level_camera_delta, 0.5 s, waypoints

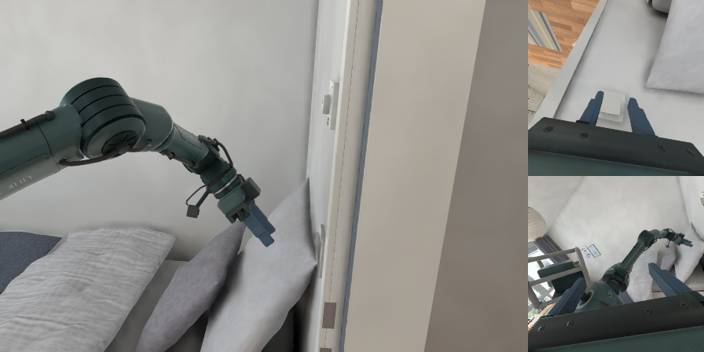R -167 -7 105, -43 7 90, 86 32 39, 110. L 23 368 815, 66 75 -5, 7 0 100, 43. Camera 1507, 1 29 96, 100 -4 0

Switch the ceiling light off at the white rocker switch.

R500500500 L469469502500500501562
